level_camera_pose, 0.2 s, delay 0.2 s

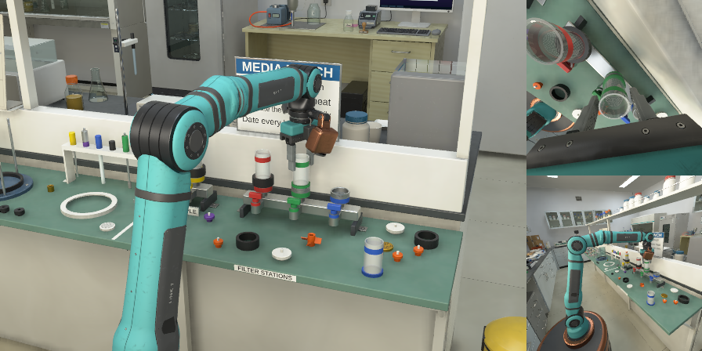R 94 627 1590, 0 100 0, 78 0 63, 54. Camera 796, 0 38 92, 100 1 0
R523657647500600500578500563054

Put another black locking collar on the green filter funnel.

R523641647500600500578500563069
